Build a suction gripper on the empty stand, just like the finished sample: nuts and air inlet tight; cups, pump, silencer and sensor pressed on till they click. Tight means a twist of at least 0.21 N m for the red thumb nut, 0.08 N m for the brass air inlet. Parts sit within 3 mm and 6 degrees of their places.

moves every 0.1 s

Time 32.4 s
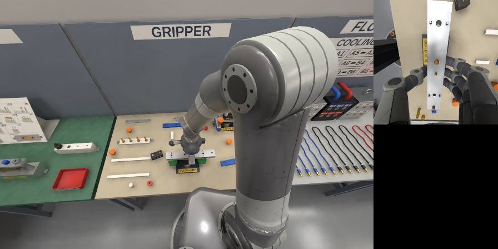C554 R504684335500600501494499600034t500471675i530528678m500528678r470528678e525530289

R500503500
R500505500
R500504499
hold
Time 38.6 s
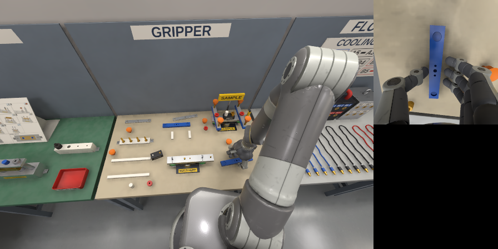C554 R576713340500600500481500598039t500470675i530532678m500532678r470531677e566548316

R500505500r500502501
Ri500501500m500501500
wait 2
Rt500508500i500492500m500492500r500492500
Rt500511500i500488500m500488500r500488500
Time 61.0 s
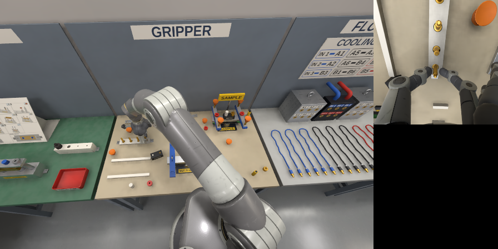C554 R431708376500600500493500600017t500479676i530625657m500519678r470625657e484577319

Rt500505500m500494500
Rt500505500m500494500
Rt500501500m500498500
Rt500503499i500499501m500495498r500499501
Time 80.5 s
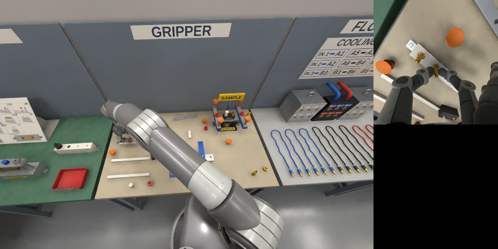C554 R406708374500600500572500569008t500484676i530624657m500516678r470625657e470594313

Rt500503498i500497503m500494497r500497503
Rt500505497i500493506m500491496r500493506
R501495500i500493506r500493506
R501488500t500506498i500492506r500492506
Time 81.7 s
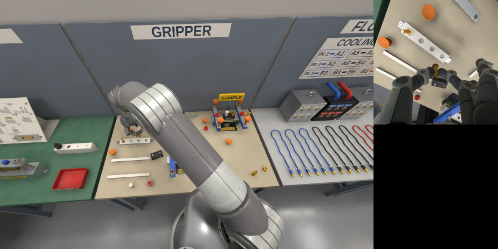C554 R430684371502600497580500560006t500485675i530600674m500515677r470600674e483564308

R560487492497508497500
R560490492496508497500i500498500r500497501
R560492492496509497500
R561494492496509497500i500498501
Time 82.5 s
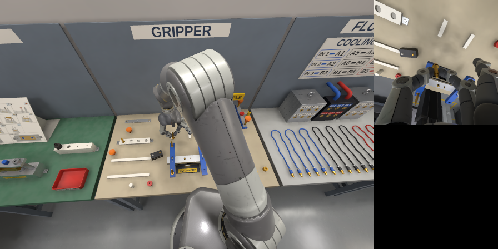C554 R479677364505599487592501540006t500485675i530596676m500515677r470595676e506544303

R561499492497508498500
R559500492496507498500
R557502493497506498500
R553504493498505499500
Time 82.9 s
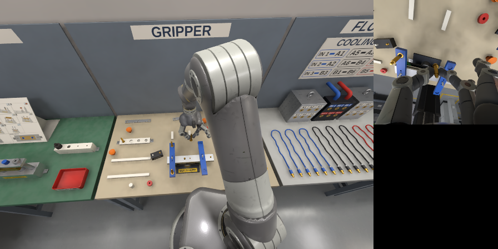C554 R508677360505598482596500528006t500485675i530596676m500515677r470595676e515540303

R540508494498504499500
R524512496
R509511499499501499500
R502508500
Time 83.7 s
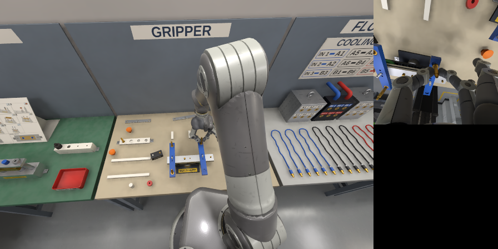C554 R520683358505598480597500524006t500485675i530596676m500515677r470595676e519541307

R497502499502499499500
R498504499501499499500
R499505500
R500504502
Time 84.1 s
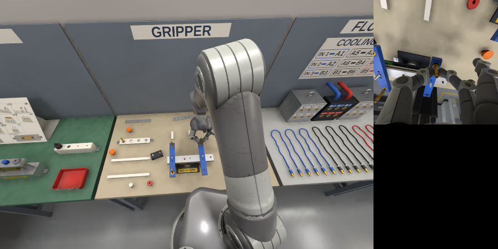C554 R519684358506598481597498525006t500485675i530596676m500515677r470595676e517541307

R500502502501500500500
R500500499507500501500
R501500495513500501500
R502500492514500501500
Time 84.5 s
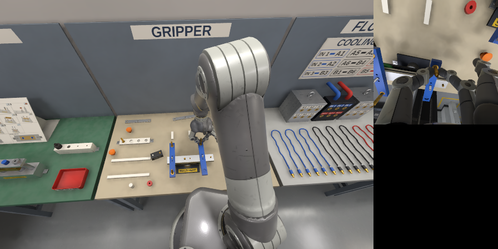C554 R519685358505599491597497525006t500485675i530596676m500515677r470595676e518539303

R501500493512500501500
R500500497507500500500
hold
hold
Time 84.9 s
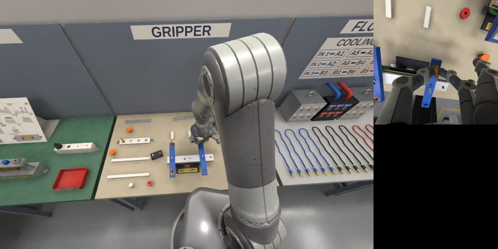C554 R519685356505600502597495524006t500485675i530596676m500515677r470595676e519535298

hold
Rt500504499i500499500m500494498
Rt500501499i500499500m500498499
Rt500499500i500501500m500501500
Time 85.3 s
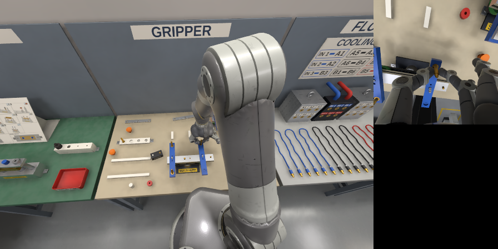C554 R519685356505600502597495524008t500485676i530595676m500515678r470595676e519535298

Rt500498500i500501500m500502500
Rt500497500m500503500
Rt500496500m500504500
Rt500492500i500514492m500505500r500514493
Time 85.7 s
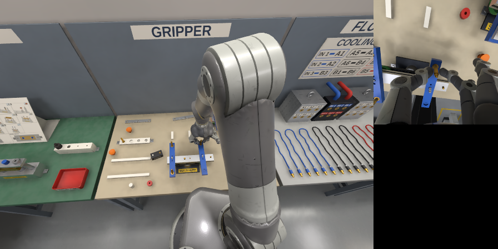C554 R519685356505600502597495524015t500481676i530596676m500519678r470595676e519535298

Ri500521487m500504500r500520489
Ri500520487m500503500r500520488
Ri500514489r500515489
R501499500i500510492r500511491
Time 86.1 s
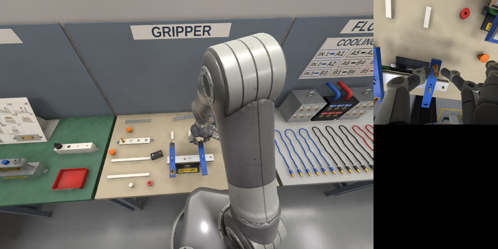C554 R519685356505600502597495524024t500475676i530619662m500523678r470618662e519535298

R501492500
R499483498i500504497
R491472493r500502498
R481467487500499500500
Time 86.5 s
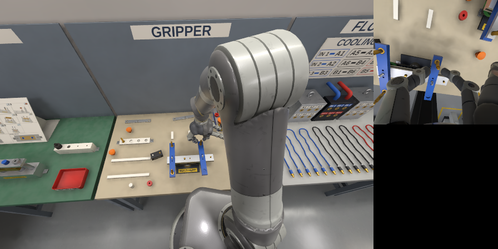C554 R517676354505600502597495524024t500475676i530625657m500523678r470624657e521532292

R467475479500498500500r500501499
R456488471499497500500
R450497467499497500500
R449500467499497501500
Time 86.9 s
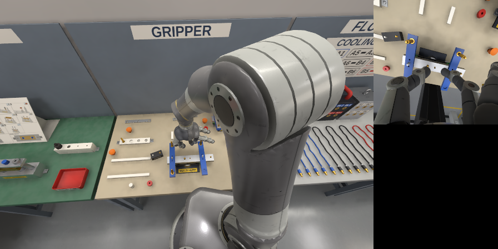C554 R500671344505600502596495528024t500475676i530624657m500523678r470624657e520528280

R451500467499497501500
R451500467499497501500
R450500467500497501500
R450501467500497501500
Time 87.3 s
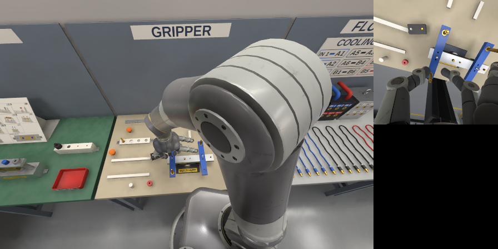C554 R478671329504600502595496532024t500475676i530624657m500523678r470624657e515528275

R451500467499496501500
R451500468499496501500
R451500467499496501500
R450500467499497501500
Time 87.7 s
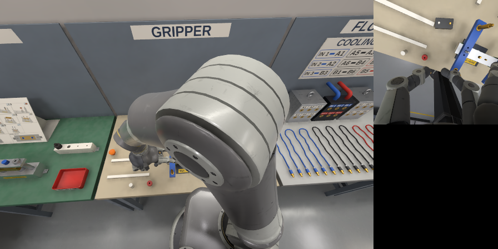C554 R454671313503600502593496538024t500475676i530624657m500523678r470624657e507530271

R450500468499497501500
R451501468500496501500
R451502467500496502500
R451502467499496502500
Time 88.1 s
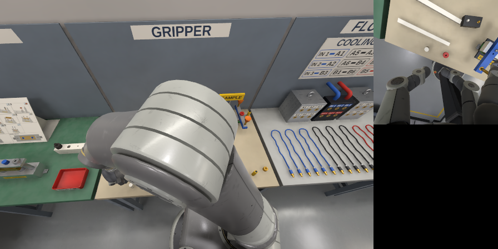C554 R434672300503600502591497542024t500475676i530624657m500523678r470624657e497534268

R451502467499496501500
R450503468500496501500
R450504467500497501500
R451504467499497501500
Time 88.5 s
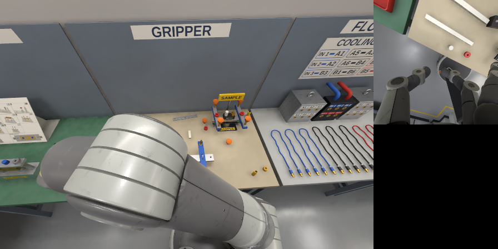C554 R410673284502600501588497547024t500475676i530624657m500523678r470624657e485541264

R451505468499497502500
R451506468499497502500
R451508467500497501500
R452509468500497501500
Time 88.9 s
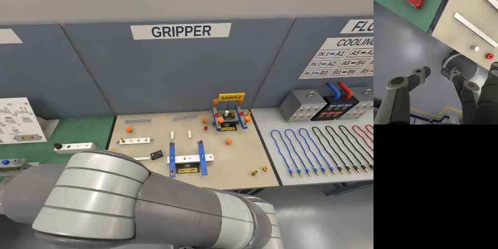C554 R391676272502600501586498551024t500475676i530624657m500523678r470624657e471553259

R452512468500497502500
R453515469499497502500
R457521472
R463525476500498501500
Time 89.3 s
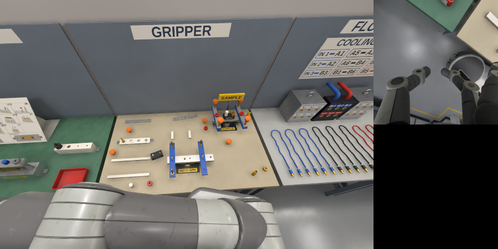C554 R370682258501600500584499554024t500475676i530624657m500523678r470624657e458570254

R476524484
R488520492500499502500
R496511499
hold
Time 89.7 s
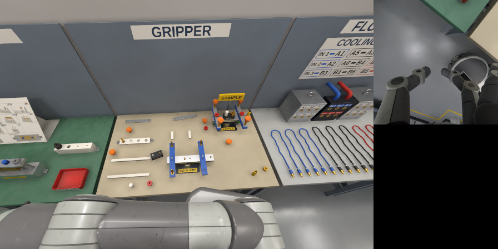C554 R363691253501600501583499555024t500475676i530624657m500523678r470624657e453581251

hold
hold
hold
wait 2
R501500501
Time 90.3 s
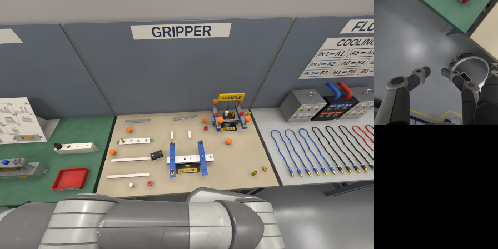C554 R363691254500600500583500555024t500475676i530624657m500523678r470624657e453581252

hold
hold
hold
B500500498
B500500491
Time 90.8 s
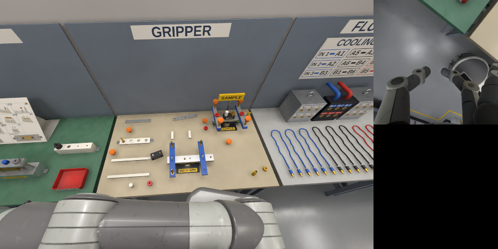C554 R363691254500600500583500555024t500475676i530624657m500523678r470624657e453580252

R500499500 B500500482
B500500472
R500500502 B500500464
B500500456
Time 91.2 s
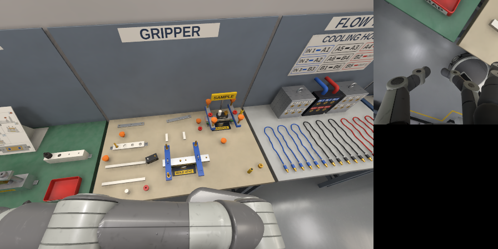C554 R363691254500600501583500555024t500475676i530624657m500523678r470624657e453581252

B500500447
R501499501 B500500440
B500500435
B500500430
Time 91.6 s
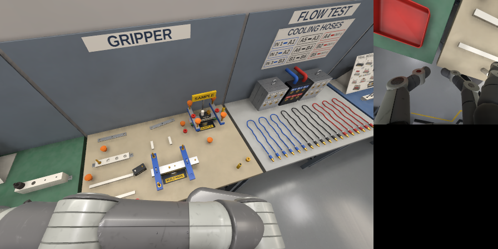C554 R363691254500600501583500555024t500475676i530624657m500523678r470624657e453580252

B500500425
B500500422
R501500501 B500500421
B500500419
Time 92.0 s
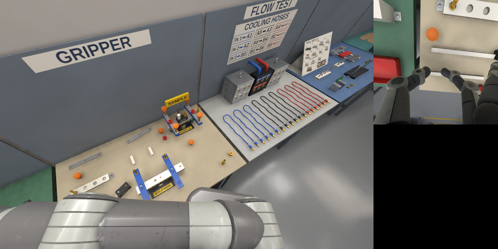C554 R363691254500600500583500555024t500475676i530624657m500523678r470624657e453580252

B500500420
B500500421
B500500423
B500500427
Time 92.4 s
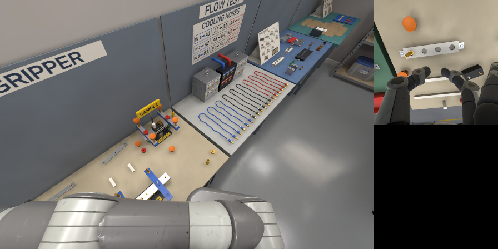C554 R363691255500600500583500555024t500475676i530624657m500523678r470624657e453580252

B500500432
R500499499 B500500437
B500500444
R500500499 B500500451
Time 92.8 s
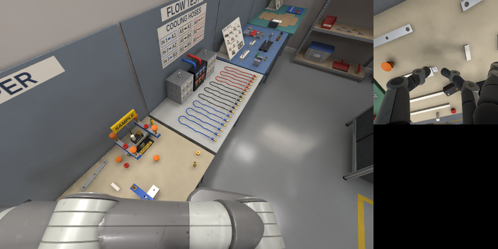C554 R363691254500600500583500555024t500475676i530624657m500523678r470624657e453580252

R500500499500500500500 B500500459
R500500499 B500500468
B500500477
R500500498 B500500486
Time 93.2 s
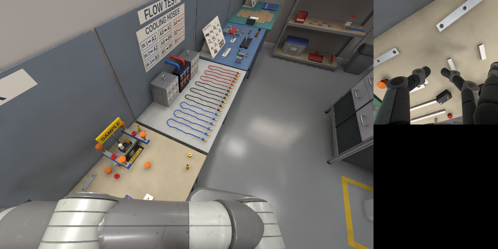C554 R363691254500600500583500555024t500475676i530624657m500523678r470624657e453581252

B499500494
B494500499
R501499499 B483500501
B471500501
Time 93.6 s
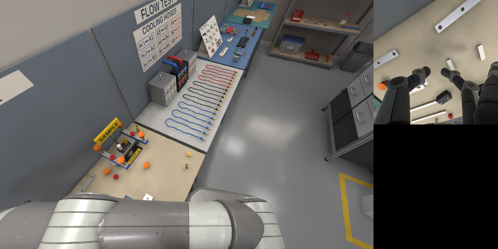C554 R363691253500600500583500555024t500475676i530624657m500523678r470624657e453580251

B460500501
B452500501
B445500500
R500500500 B439500500
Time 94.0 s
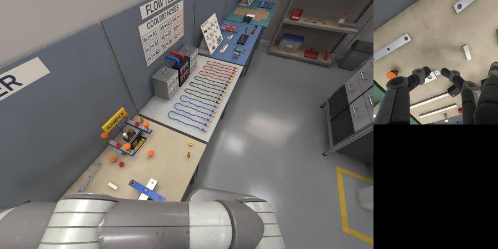C554 R363691254500600500583500555024t500475676i530624657m500523678r470624657e453580248

B436500500
B435500500
B437500500
B440500501
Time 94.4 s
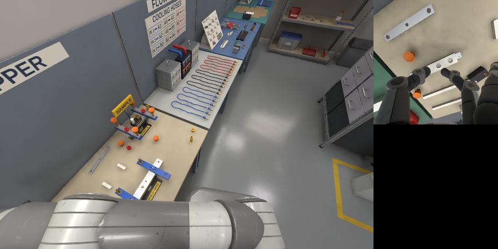C554 R363691254500600500583500555024t500475676i530624657m500523678r470624657e453581252

B445500501
B453500500
B463500500
B473500500
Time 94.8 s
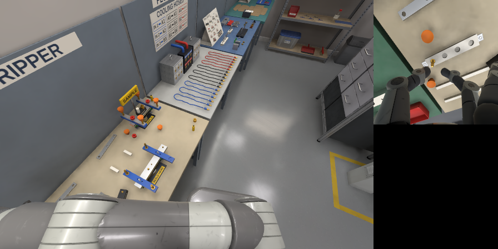C554 R363691254500600501583500555024t500475676i530624657m500523678r470624657e453581251

B485500500
hold
hold
R503503502 B500500500
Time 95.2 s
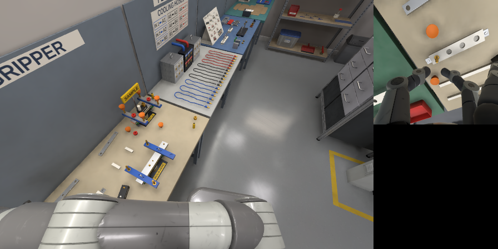C554 R363691254500600500583500555024t500475676i530624657m500523678r470624657e453581251

R505507501500499500500
R504511500
R501512501
R501508501
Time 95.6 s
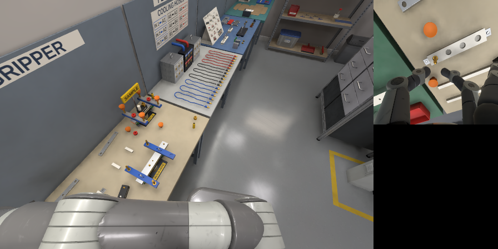C554 R364695254500600500583500556024t500475676i530624657m500523678r470624657e453581252

R500502500
hold
hold
R498504504
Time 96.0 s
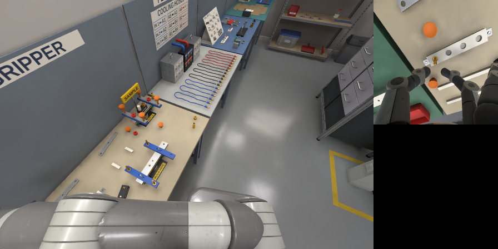C554 R364696254500600500583500556024t500475676i530624657m500523678r470624657e452582252

R496508506500499500500
R497513505
R499516502
R500517500
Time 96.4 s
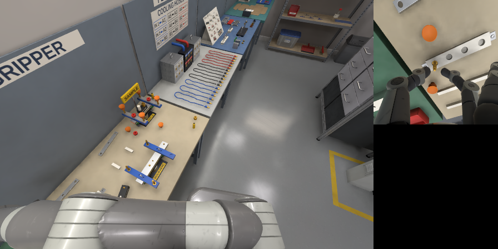C554 R363701256500600500582500557024t500475676i530624657m500523678r470624657e451586253

R500516500
R500513500
R501510500
R500505500
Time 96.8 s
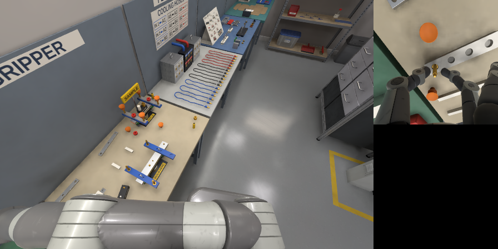C554 R363707256500600500582500557024t500475676i530624657m500523678r470624657e450590253

hold
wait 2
Rt500505500m500496500
hold
Rm500496500
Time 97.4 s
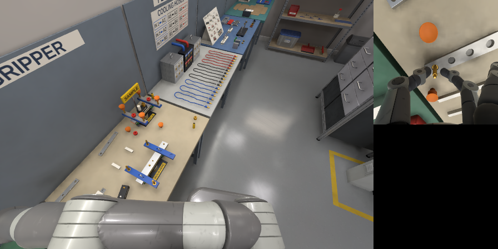C554 R363708256500600500582500557021t500477676i530624657m500521678r470624657e449590253

Rt500505500m500496500
Rt500505500m500496500
Rm500496500
Rt500505500m500496500
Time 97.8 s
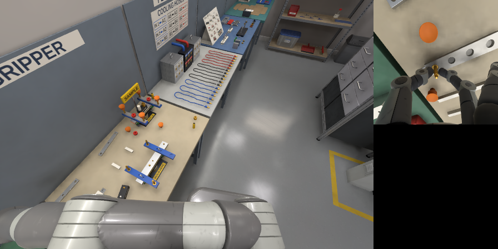C554 R363708256500600500582500557010t500483676i530624657m500516678r470624657e449590253

Rt500505500m500495500
Rt500501499m500497499r500500501
Rt500503498i500497502m500493497r500496504
Rt500504498i500492506m500491496r500493506
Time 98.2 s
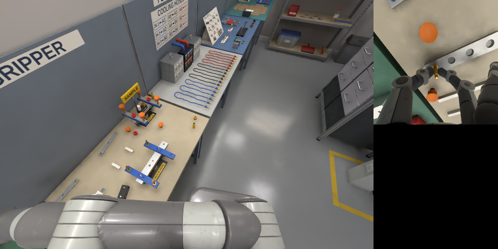C554 R363708256500600500582500557007t500484676i530623658m500515678r470624658e449590253

Rt500506498i500493506r500493506
R501496500i500492506r500492506
R501491500i500492506r500492506
R501484500500498501500i500492506r500492506
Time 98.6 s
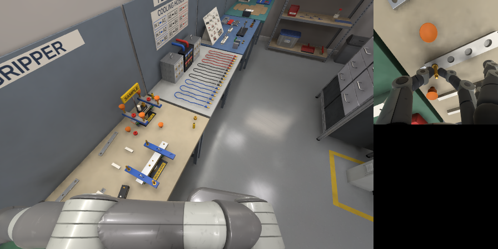C554 R363705256500600500582500557006t500484676i530612667m500514678r470613666e450589253

R501476500500495501500i500492505r500492505
R505469504500490500500i500492505r500492505
R512464509501484500500i500493504r500492505
R521462516501477501500i500492504r500492504
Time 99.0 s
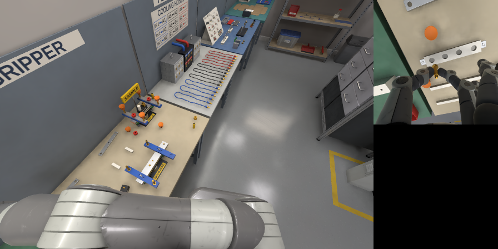C554 R366694258499600501573500569006t500484676i530604672m500514678r470605672e454578255

R531463522501472501500
R538467527501468501500i500495503r500496502
R542473530501465501500i500495502r500496502
R544479532501463501500
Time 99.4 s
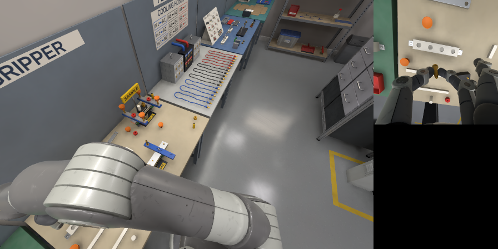C554 R384678271494600501526500597006t500485676i530596676m500514678r470597675e468557264

R546483533501462501500
R546487534500461501500
R545489533499460501500
R543491533499460501500
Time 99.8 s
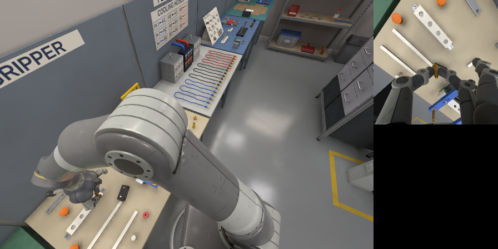C554 R403673286491600497466499594006t500485676i530595676m500514678r470596676e485544277

R542493532499462501500
R541495531499463501500
R539496530498463501500
R539497530498463500500
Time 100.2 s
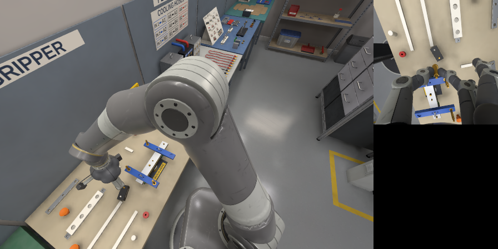C554 R421670299492599491420499560006t500485676i530595676m500514678r470596676e500539289

R539498530498464500500
R539498530498464500500
R540498531498463500500
R541499532498462499500
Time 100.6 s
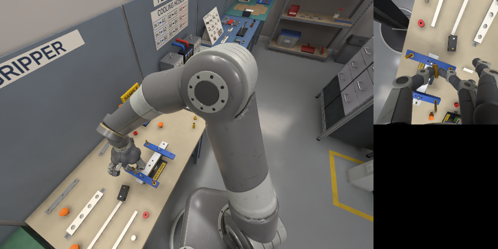C554 R439670312498599486400499508006t500485676i530595676m500514678r470596676e512538298

R543500533497462498500
R544501533497462498500
R545503534498463499500
R546506534498466498500
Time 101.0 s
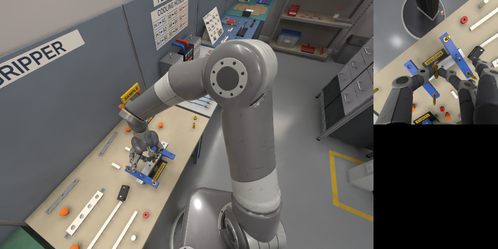C554 R459670327507598484412499453006t500485676i530595676m500514678r470596676e522539305

R544510533499469498500
R540517531499472498500
R532522524499477498500
R518522514500485498500
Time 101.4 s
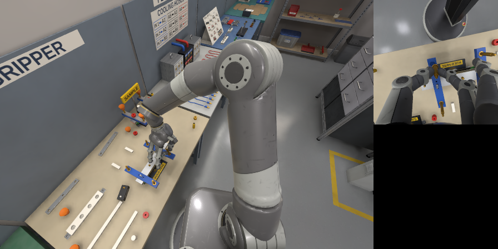C554 R474677338514598486434499425006t500485676i530595676m500514678r470596676e528543312

R507519505501491499500
R501513501
R500507500
hold
